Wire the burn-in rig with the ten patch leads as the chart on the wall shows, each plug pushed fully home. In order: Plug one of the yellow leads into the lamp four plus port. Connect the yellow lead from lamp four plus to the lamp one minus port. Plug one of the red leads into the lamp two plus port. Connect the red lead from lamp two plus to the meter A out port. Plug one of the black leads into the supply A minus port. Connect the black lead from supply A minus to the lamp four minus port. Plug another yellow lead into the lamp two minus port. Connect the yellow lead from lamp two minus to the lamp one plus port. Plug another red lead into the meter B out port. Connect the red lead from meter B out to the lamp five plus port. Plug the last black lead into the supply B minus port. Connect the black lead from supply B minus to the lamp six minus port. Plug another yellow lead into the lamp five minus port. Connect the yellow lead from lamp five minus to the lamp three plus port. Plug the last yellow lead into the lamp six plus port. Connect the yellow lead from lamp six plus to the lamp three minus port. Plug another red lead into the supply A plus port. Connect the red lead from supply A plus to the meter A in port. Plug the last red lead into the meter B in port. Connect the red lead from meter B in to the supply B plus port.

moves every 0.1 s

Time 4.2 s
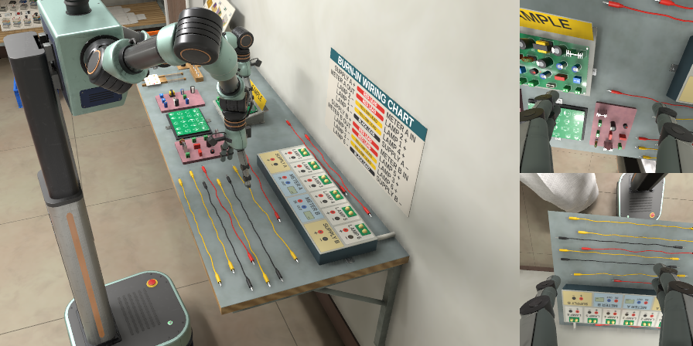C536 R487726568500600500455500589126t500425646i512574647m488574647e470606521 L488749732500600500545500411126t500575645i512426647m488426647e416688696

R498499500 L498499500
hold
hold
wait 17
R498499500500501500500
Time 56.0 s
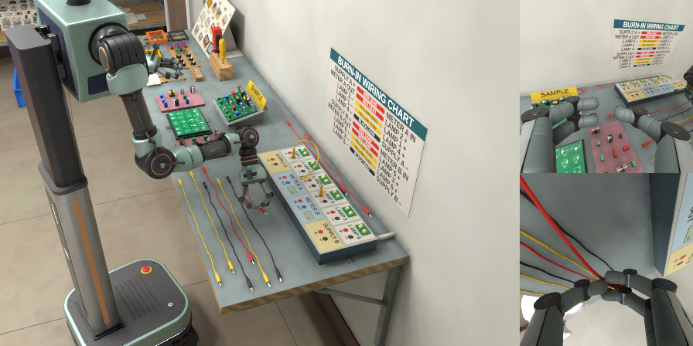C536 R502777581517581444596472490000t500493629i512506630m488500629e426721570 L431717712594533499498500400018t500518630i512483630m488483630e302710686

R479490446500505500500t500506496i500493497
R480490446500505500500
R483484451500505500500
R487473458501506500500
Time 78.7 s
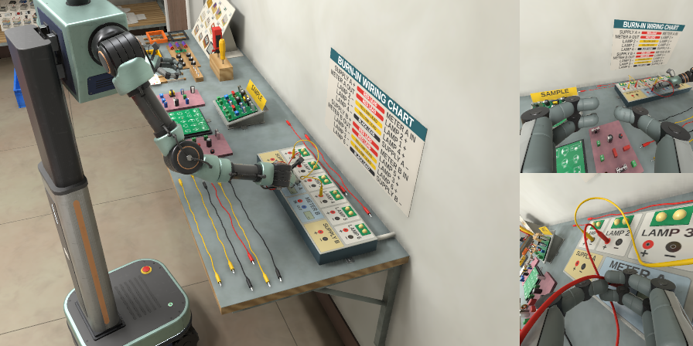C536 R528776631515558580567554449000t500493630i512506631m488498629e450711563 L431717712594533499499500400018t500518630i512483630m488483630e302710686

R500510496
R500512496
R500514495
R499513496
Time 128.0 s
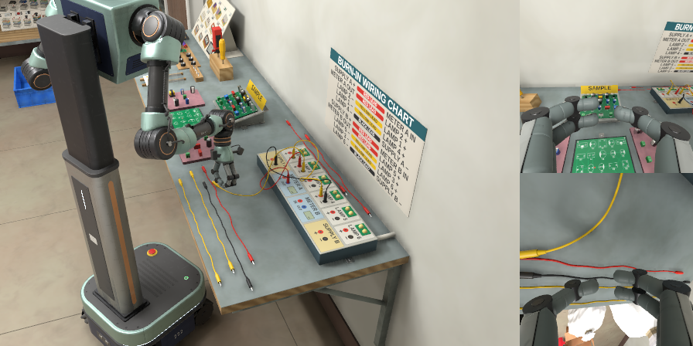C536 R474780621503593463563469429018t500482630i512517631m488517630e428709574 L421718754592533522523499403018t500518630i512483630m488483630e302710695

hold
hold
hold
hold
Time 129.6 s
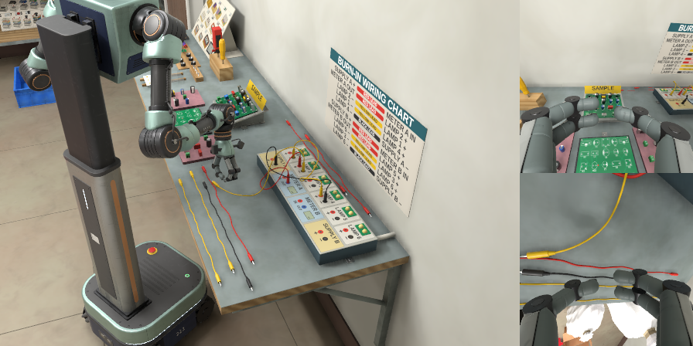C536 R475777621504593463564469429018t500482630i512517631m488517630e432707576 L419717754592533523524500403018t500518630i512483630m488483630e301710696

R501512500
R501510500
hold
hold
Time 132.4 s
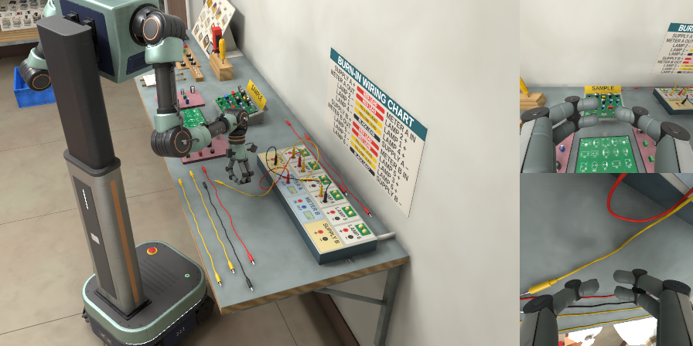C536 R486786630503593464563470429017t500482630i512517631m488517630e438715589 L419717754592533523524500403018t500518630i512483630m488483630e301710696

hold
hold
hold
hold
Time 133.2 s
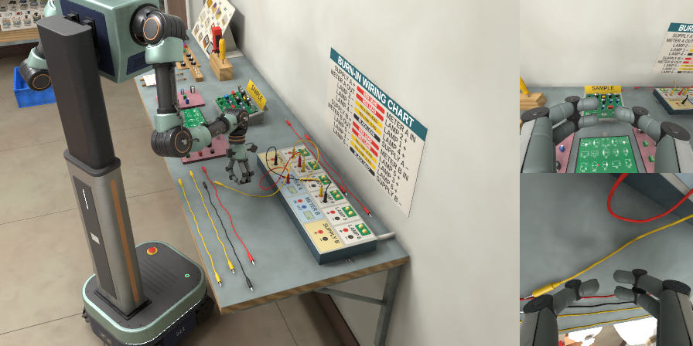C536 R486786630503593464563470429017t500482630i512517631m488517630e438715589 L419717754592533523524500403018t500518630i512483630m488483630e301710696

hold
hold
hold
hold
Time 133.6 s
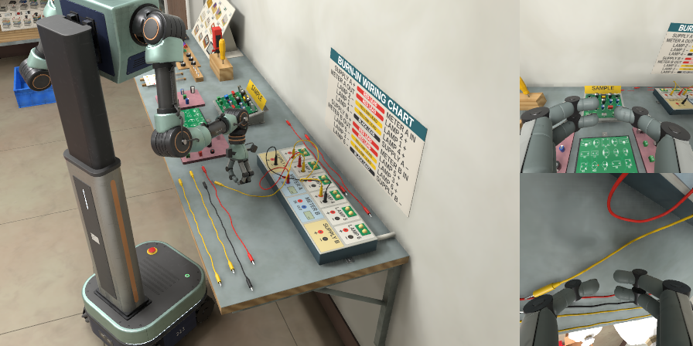C536 R486786630503593464563470429017t500482630i512517631m488517630e438715589 L419717754592533523524500403018t500518630i512483630m488483630e301710696

hold
hold
hold
R498496500501494503500
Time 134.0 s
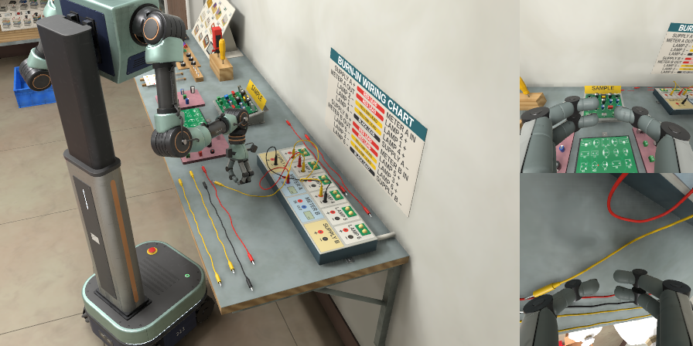C536 R486786630503593464564470429017t500482630i512517631m488517630e438715589 L419717754592533523524500403018t500518630i512483630m488483630e301710696

R497492501502487506500
R494495502504477510500
R492501503506470514500
R490505504507465515500
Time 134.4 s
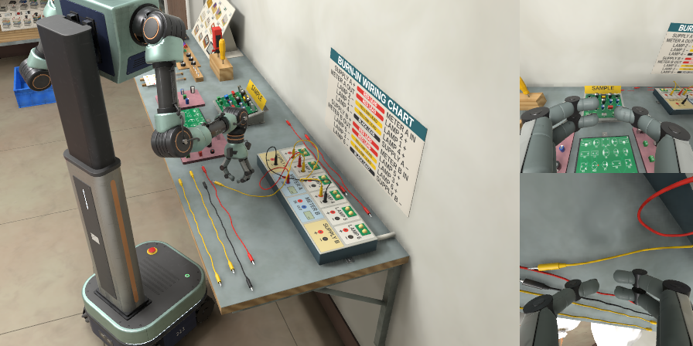C536 R483785631500596470588486455017t500482630i512517631m488517630e439713585 L419717754592533523524500403018t500518630i512483630m488483630e301710696

R490505505508463515500
R489505505509461514500
R489504505509462513500
R489504505509462512500
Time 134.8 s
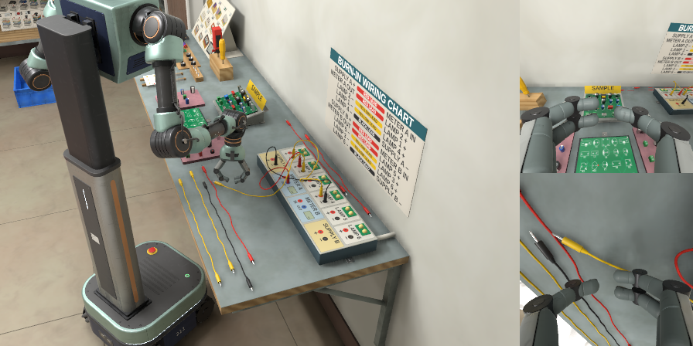C536 R479787633495598480600506501017t500482630i512517631m488517630e439711581 L419717754592533523524500403018t500518630i512483630m488483630e301710696

R489504505510462512500
R488504505512461511500
R488503505512461510500
R488502506513462508500
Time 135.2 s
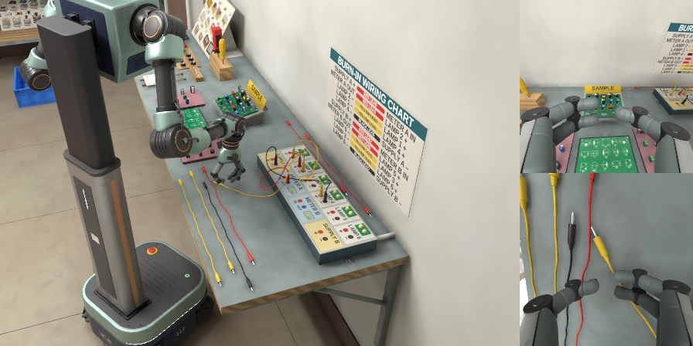C536 R474789636487599492578515561017t500482630i512517631m488517630e439708578 L419717754592533523524500403018t500518630i512483630m488483630e301710696

R488501506513461507500
R488500505514462506500
R488500506515461506500
R488500505515462504500
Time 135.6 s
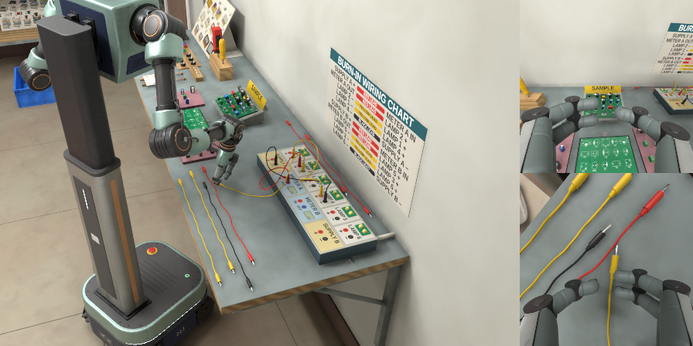C536 R468789639480598503532504595017t500482630i512517631m488517630e440706575 L419717754592533523524500403018t500518630i512483630m488483630e301710696

R489499506516463503500
R489498506517463502500
R488498505518463501500
R489497505518463499500
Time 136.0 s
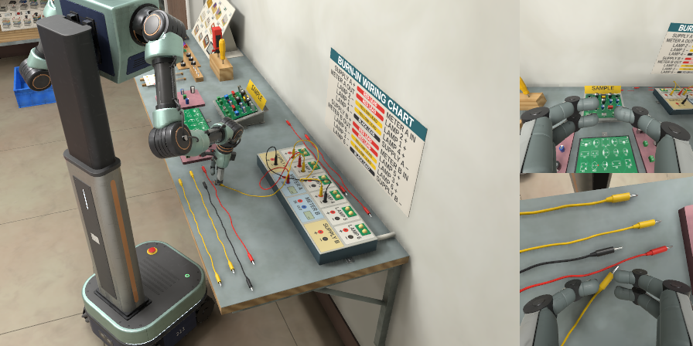C536 R464789642474595514480480596017t500482630i512517631m488517630e440703571 L419717754592533523524500403018t500518630i512483630m488483630e301710696

R489496506519463498500
R489496506520463497500
R490496506520464496500
R490495506520465495500
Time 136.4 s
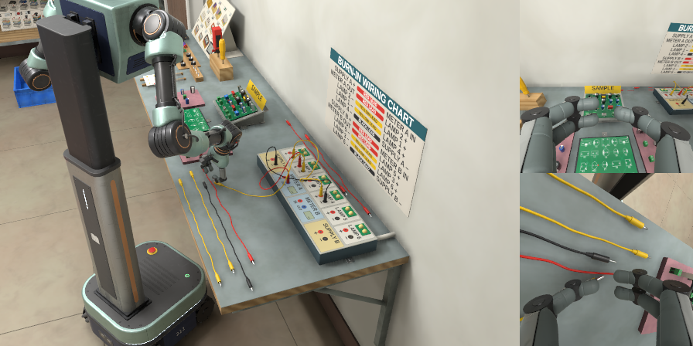C536 R459787645468591526435459564017t500482630i512517631m488517630e441700568 L419717754592533523524500403018t500518630i512483630m488483630e301710696

R491494506521465493500
R491493506522466492500
R491493505523467491500
R492493505522469490500
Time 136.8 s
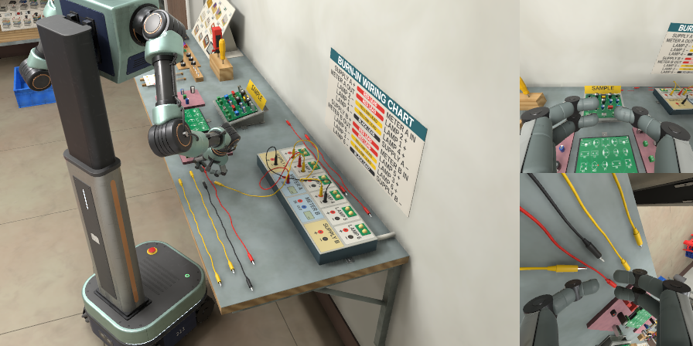C536 R456785647464586536412456518017t500482630i512517631m488517630e442697566 L419717754592533523524500403018t500518630i512483630m488483630e301710696

R493493505521471489500
R495494504518475490500
R496495503514481492500
R498497502508489495500
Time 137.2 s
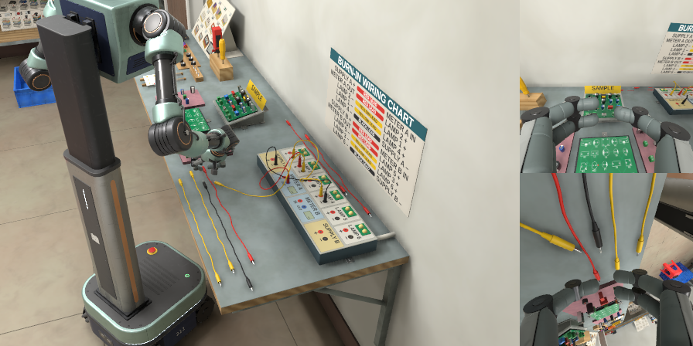C536 R454782649461581544408471473017t500482630i512517631m488517630e442695564 L419717754592533523524500403018t500518630i512483630m488483630e301710696

hold
hold
R499499500500500500500
B500499501
B497492510
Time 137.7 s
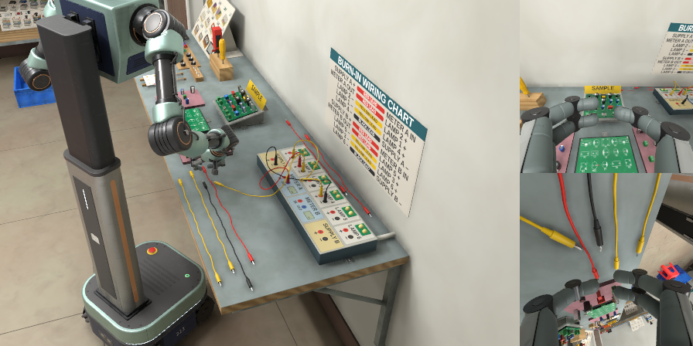C536 R453782649461581544408472471017t500482630i512517631m488517630e442695563 L419717754592533523524500403018t500518630i512483630m488483630e301710696

B491480527
R501500498 B486466545
B483457557
B482453562
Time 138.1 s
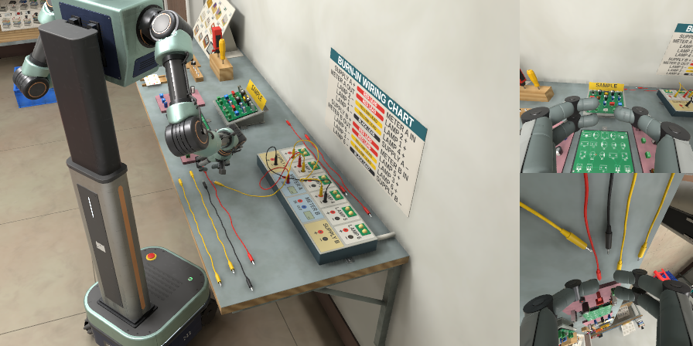C536 R459782647457581540412472461017t500482630i512517631m488517630e458695560 L413717747589533533535500406018t500518630i512483630m488483630e303711675

B482455560
B485463549
B490476533
B497490514
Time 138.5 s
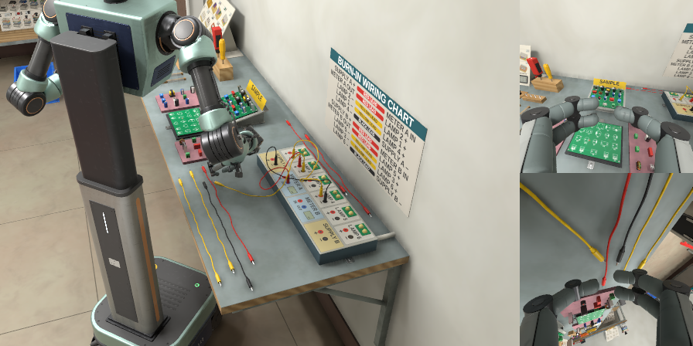C536 R467782642451581534418472449017t500482630i512517631m488517630e478695557 L409716734583533545548501412018t500518630i512483630m488483630e308710649

hold
hold
hold
hold
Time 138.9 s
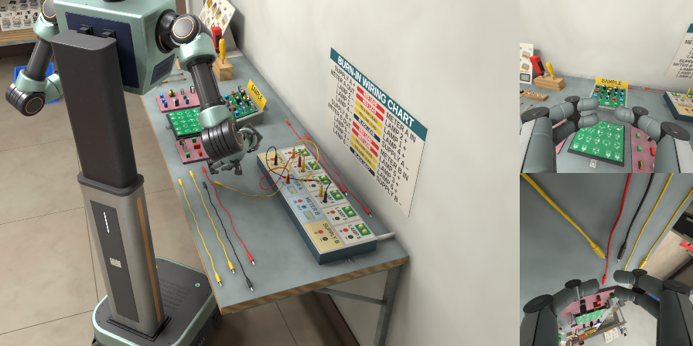C536 R467782644451581533419472449017t500482630i512517631m488517630e479695558 L406717736583533546549500413018t500518630i512483630m488483630e308710649

hold
hold
hold
hold
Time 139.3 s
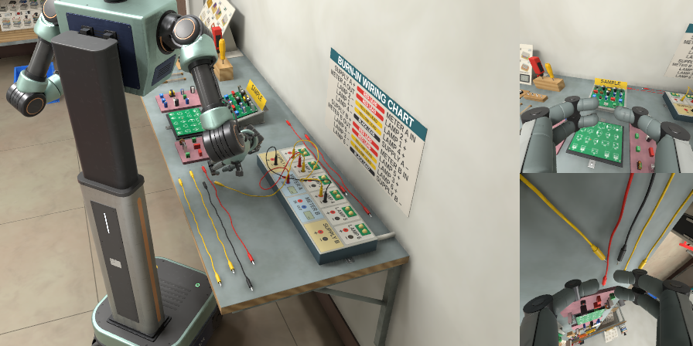C536 R468782643451581533419472449017t500482630i512517631m488517630e479695557 L408717735582533546549500413018t500518630i512483630m488483630e309710649

hold
R500498500
R500488499
R500482499
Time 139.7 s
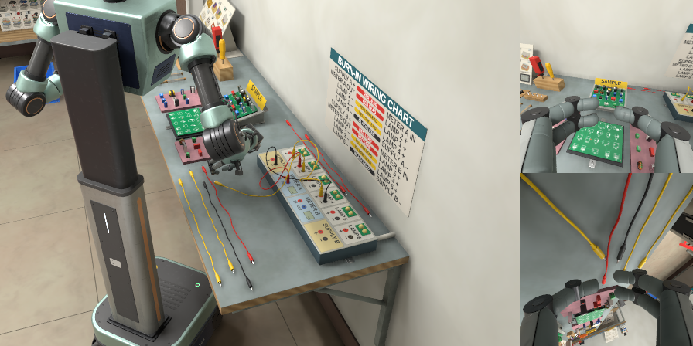C536 R467780643451581533419472449017t500482630i512517631m488517630e481693557 L407717736582533546549500413018t500518630i512483630m488483630e308710649

R501501499
R500525499
R499532500
R499526500
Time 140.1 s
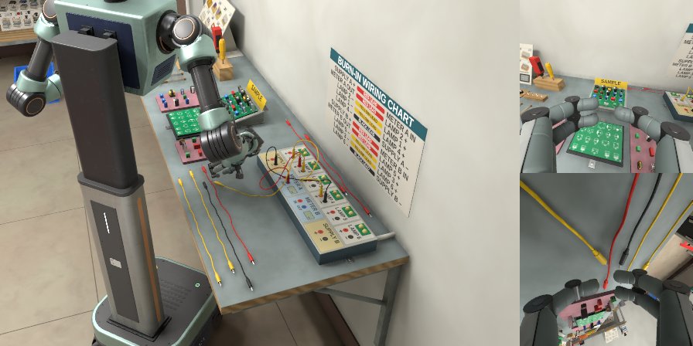C536 R468786643451581533419472449017t500482630i512517631m488517630e476697559 L407717735582533546549500413018t500518630i512483630m488483630e308710649

R500514499
hold
R501500500
hold
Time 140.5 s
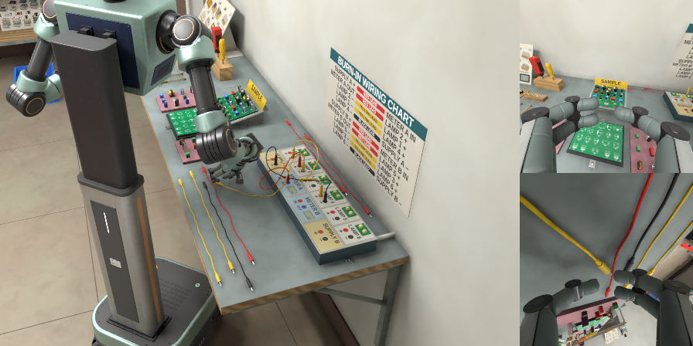C536 R468790643451581533419472449017t500482630i512517631m488517630e474700560 L407717735582533546549500413018t500518630i512483630m488483630e308710649

hold
hold
R500508501
R502515501
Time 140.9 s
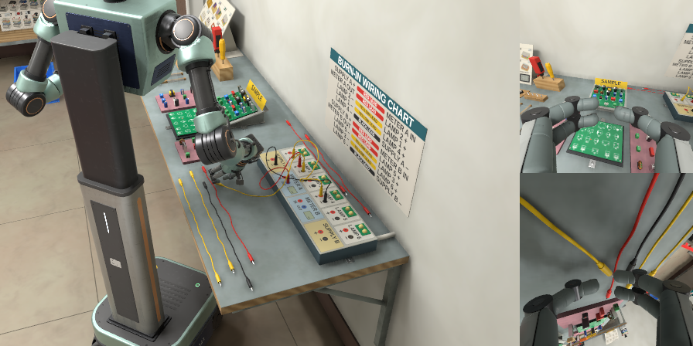C536 R468792643451581533419472449017t500482630i512517631m488517630e473700561 L407717735582533546549500413018t500518630i512483630m488483630e308710649

R501516501
R500512500
R500508499
R500505499
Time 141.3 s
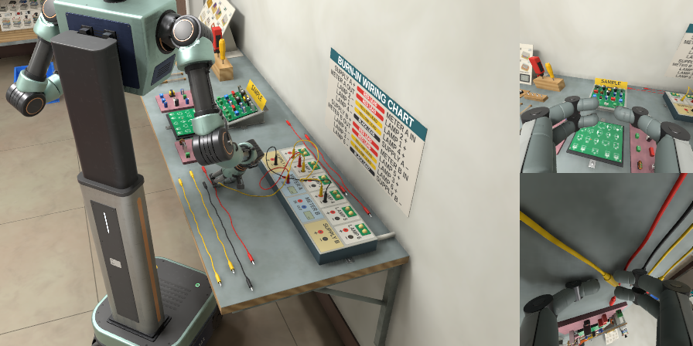C536 R468796643451581533419473448016t500484629i512517631m488517630e471703564 L407717735582533546549500413018t500518630i512483630m488483630e308710649

R500505499t500504500i500495500m500495500
Rt500504501
Ri500495500m500495500
R498504498499500501500t500503501i500495500m500495500
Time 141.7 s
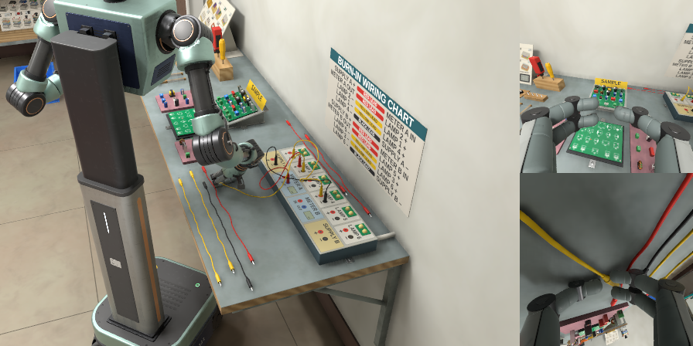C536 R469796644452581534419474448008t500487629i512512631m488512630e471704564 L407717736582533546549500413018t500518630i512483630m488483630e309710649

Rt500503501i500495500m500495500
Rt500504500i500495500m500495500
Rt500504500i500495500m500495500
Rt500500499i500500501m500498500
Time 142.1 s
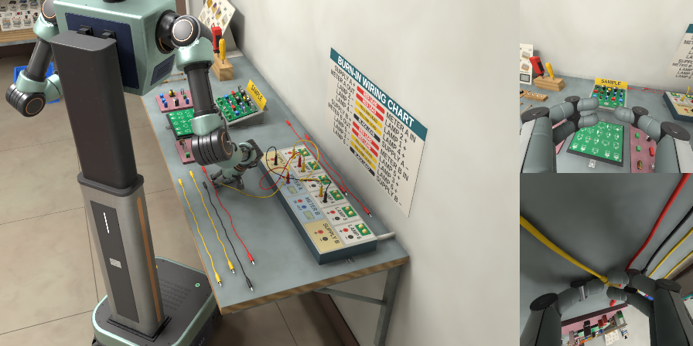C536 R468796643452581533419474448002t500488630i512509630m488507631e471704564 L407717735583533546549500413018t500518630i512483630m488483630e309710649

Rt500505496i500496498m500497498
Rt500511492i500491495m500493495
Rt500515489i500487493m500490492
Rt500514491m500492495
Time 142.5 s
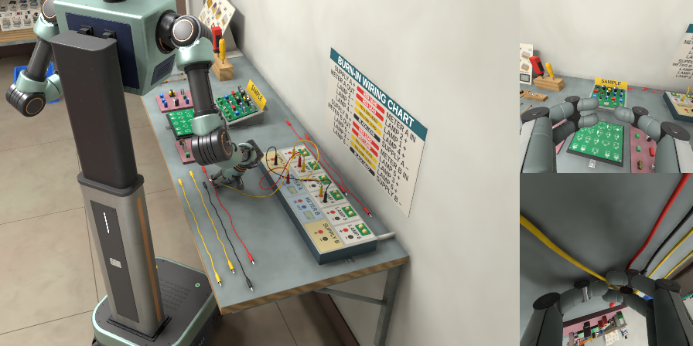C536 R468797643452581533419473448000t500494626i512508628m488501626e470704564 L407717736582533546549500413018t500518630i512483630m488483630e308710649

R501499499t500511493i500488495m500493497
R501493499
R500486499t500511493i500487495
R500480500t500509494i500489496m500496498
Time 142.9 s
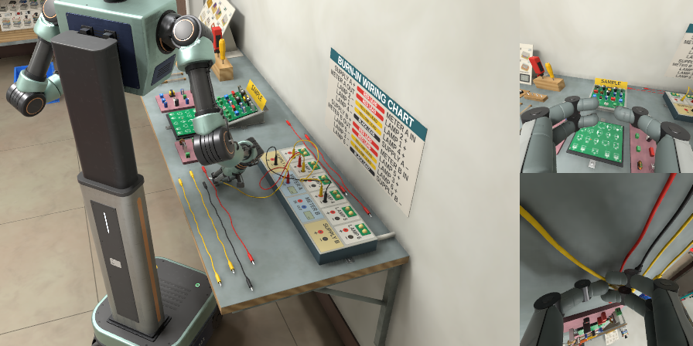C536 R468793643452581533419472449000t500494627i512507629m488500627e472702563 L407717735582533546549500413018t500518630i512483630m488483630e308710649

R499479500t500506497i500492498m500498500
R499480500t500505497i500493498m500499500
R499486500t500506497
R500493500
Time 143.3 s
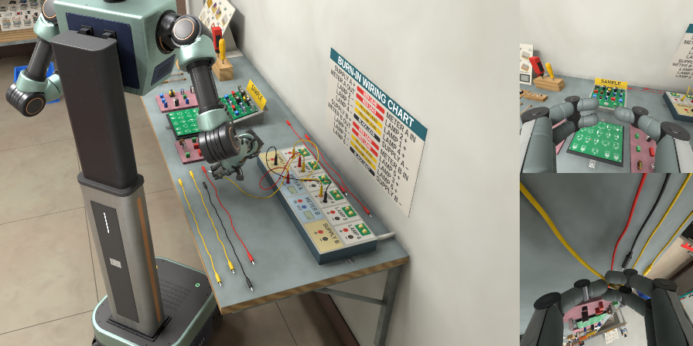C536 R468786643452581533419473448000t500493629i512507630m488501628e476698559 L407717735583533546549500413018t500518630i512483630m488483630e308710649

R500498500
hold
hold
R498486500
R496471500
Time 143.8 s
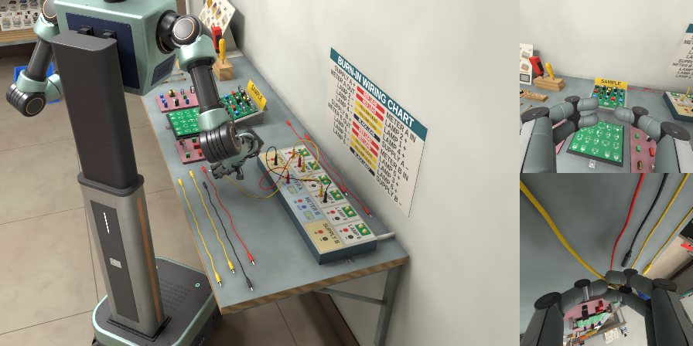C536 R468784643452581533419473449000t500493629i512507631m488501628e478696558 L407717736582533546549500413018t500518630i512483630m488483630e308710649

R493457500498499497500
R494453502495497493500
R509459507490494485500
R528472512486491478500t500509494i500491495m500496497
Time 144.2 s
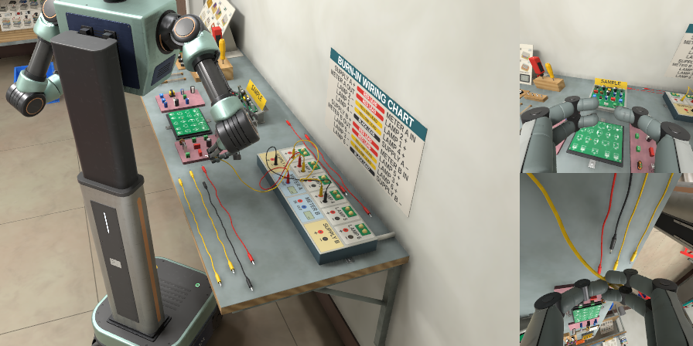C536 R468767643459588525418477447000t500493629i512507631m488501629e490686556 L407717735582533546549500413018t500518630i512483630m488483630e308710649

R544480517486490472500t500511493i500489494m500495497
R550484519489490469500t500512492i500488494m500493496
R551485520492491467500t500513490i500487492m500492495
R548486520494491467500t500515489i500485491m500491494
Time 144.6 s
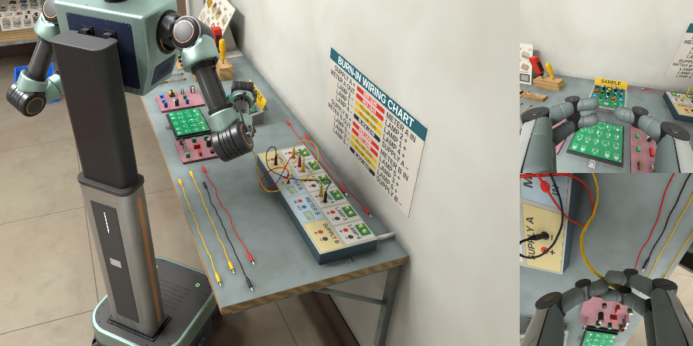C536 R486761650492599508421499439000t500494629i512507631m488500628e482703568 L407717736582533546549500413018t500518630i512483630m488483630e308710649

R543487520496492468500
R539488521497492468500
R536490522498493468500
R536491524499493466500
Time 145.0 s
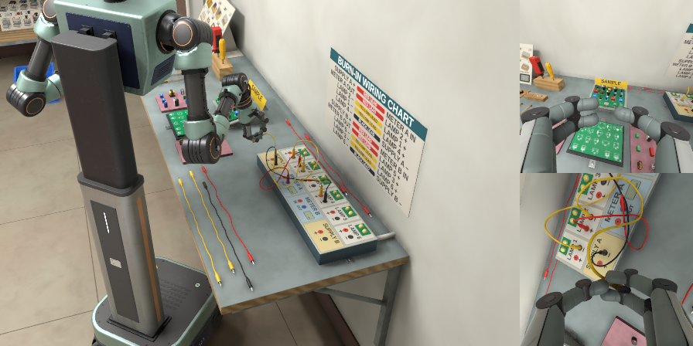C536 R507755659541591505437532429000t500494629i512507631m488499628e458717583 L407717736582533546549500413018t500518630i512483630m488483630e309710649

R536493525500493464500
R535496527500493463500
R534502529499493464500
R533511531500493465500
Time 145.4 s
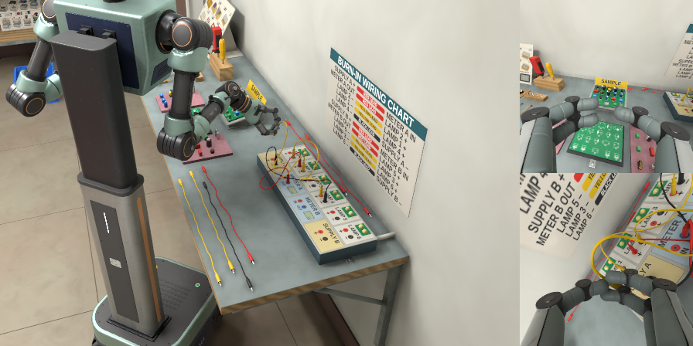C536 R523752670580560509466557425000t500494629i512507631m488499628e440719594 L407717736582533546549500413018t500518630i512483630m488483630e309710649

R529521529500494470500
R521534518500495483500
R514539507500497494500
R507535500
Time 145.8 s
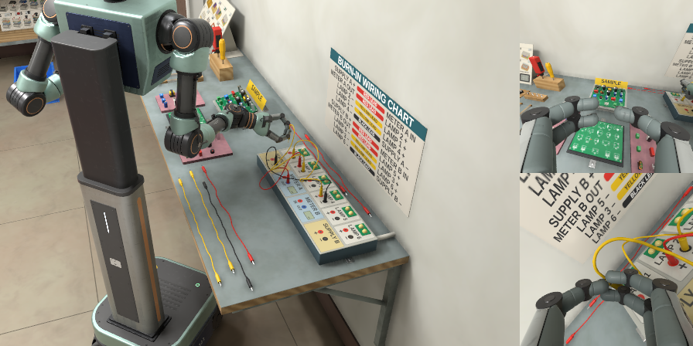C536 R533761678592536514487563423000t500494629i512507631m488499628e446722601 L407717736582533546549500413018t500518630i512483630m488483630e308710649

R503525499
R500512499t500514489i500485492
Rt500511492i500488494m500495497
Rt500507495i500491496m500498499
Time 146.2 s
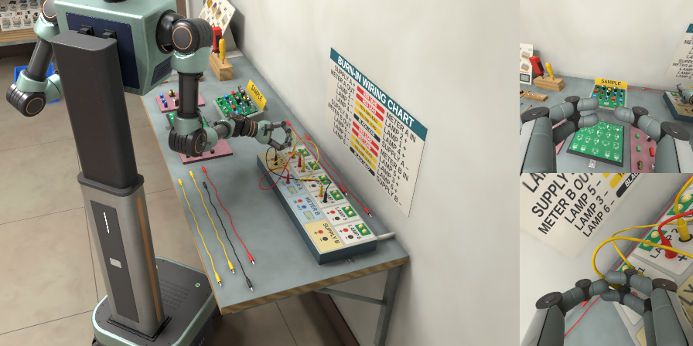C536 R534770678592535515488563423000t500494629i512507631m488499628e448722602 L407717736582533546549500413018t500518630i512483630m488483630e308710649

hold
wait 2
R500500499
hold
hold
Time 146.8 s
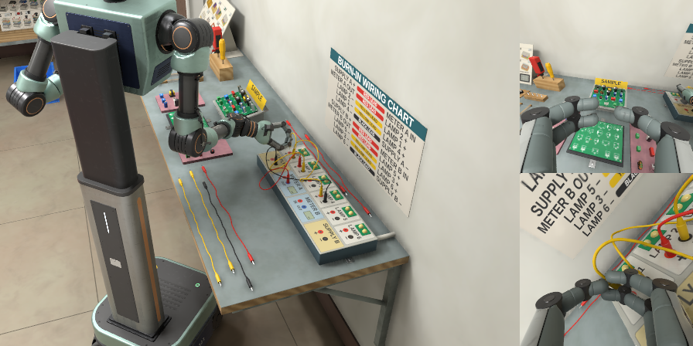C536 R534770678592536515488563423000t500494630i512507631m488500629e448722602 L407717736582533546549500413018t500518630i512483630m488483630e308710649

R500502501498499496500
R500505502497498493500
R500507502498499495500
R500507500
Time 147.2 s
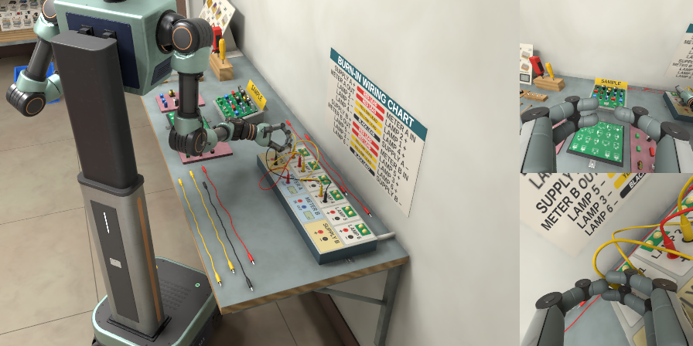C536 R534772679594530515493561421000t500494630i512507631m488500629e448722604 L407717736582533546549500413018t500518630i512483630m488483630e308710649

R500506499
R500506499
R500506499
R500506499
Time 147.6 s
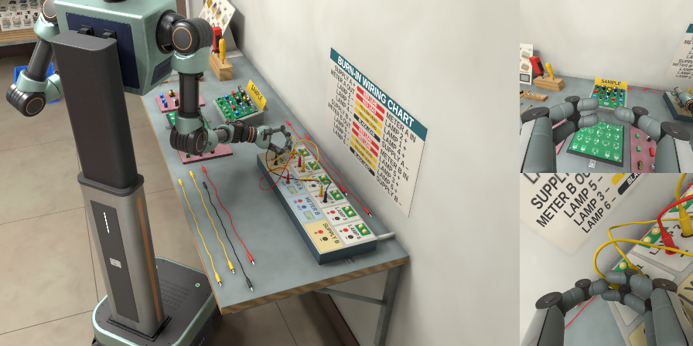C536 R534774679594530515493561421000t500494630i512507631m488500629e449723605 L407717736582533546549500413018t500518630i512483630m488483630e308710649

R500504499t500509494i500490495m500496497
R500503499t500511492i500489494m500495496
Rt500512491i500488493m500494496
Rt500514490i500486492m500493495
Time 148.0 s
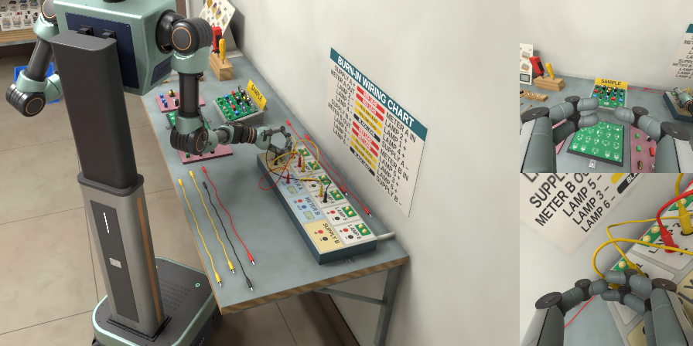C536 R534775679594530515493561421000t500494630i512507631m488500629e449723606 L407717736583533546549500413018t500518630i512483630m488483630e308710649

R500502499499500502500t500516488i500485491m500491494
R500502499498500509500
R500501498497500517500i500484491
R499501498497500521500t500514489i500485491
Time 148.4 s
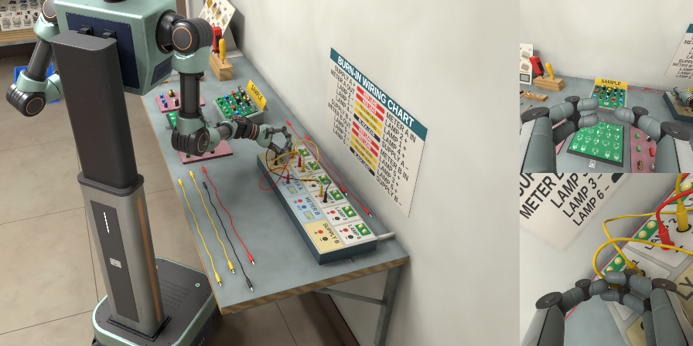C536 R534776679588545514484557420000t500494630i512507631m488499629e450722604 L407717736583533546549500413018t500518630i512483630m488483630e308710649

R498502498497500520500t500511492i500488494m500495497
R497505497497500514500t500509494i500490495m500498498
R498509497t500510493i500489495m500496497
R498511496t500512491i500488493m500495496
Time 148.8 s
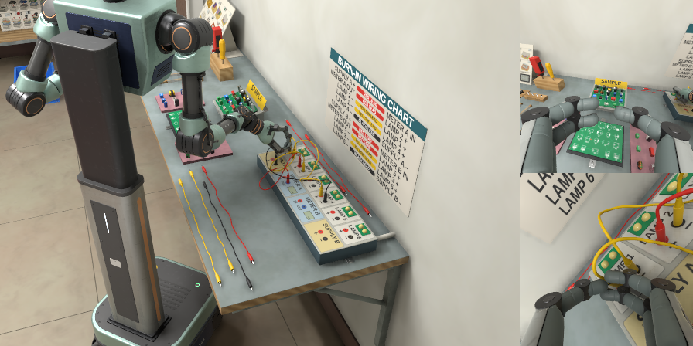C536 R534777679580558513476552418000t500493630i512506631m488499629e454722602 L407717736583533546549500413018t500518630i512483630m488483630e308710649

R498513496500500501500t500514490i500487493m500494495
R498515496t500516489i500487492m500493494
R499513497t500517487i500485491m500492493
hold
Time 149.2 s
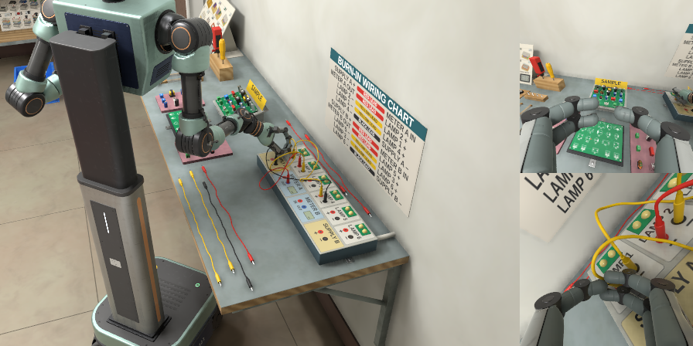C536 R534778679581557514477553418000t500493630i512505631m488498629e454722602 L407717735583533546549500413018t500518630i512483630m488483630e309710649

hold
Rt500517488m500492494
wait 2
R499505497500501501500
R500499498500500500500i500486491m500493494
R500498499t500511492i500492494m500499497
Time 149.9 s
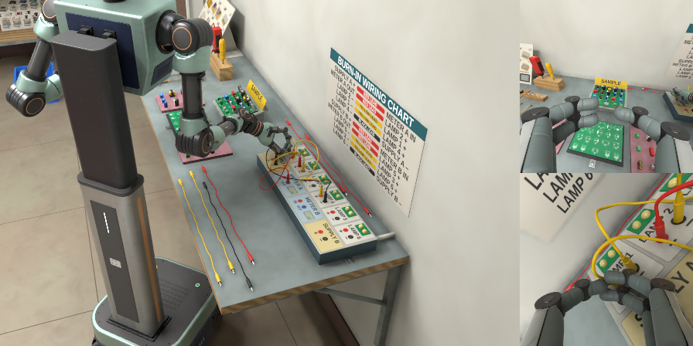C536 R534778679580558514477553418000t500493630i512505631m488498629e454722602 L407717736582533546549500413018t500518630i512483630m488483630e308711649

Rt500499497i500503498m500510500
Rt500490500i500510500m500518502
Rt500487501i500511500
Rt500487502i500511500m500511502
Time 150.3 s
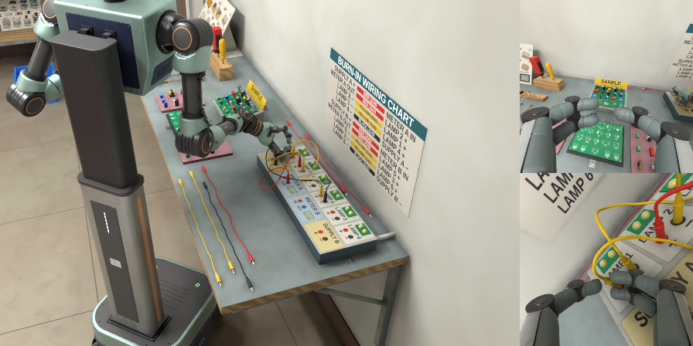C536 R534778678581557514477553418013t500484630i512515630m488514630e453722602 L407717736582533546549500413018t500518630i512483630m488483630e308710649

Rt500495500i500505500
Rt500500499i500501500
Rt500502500m500501500
hold
R499499499
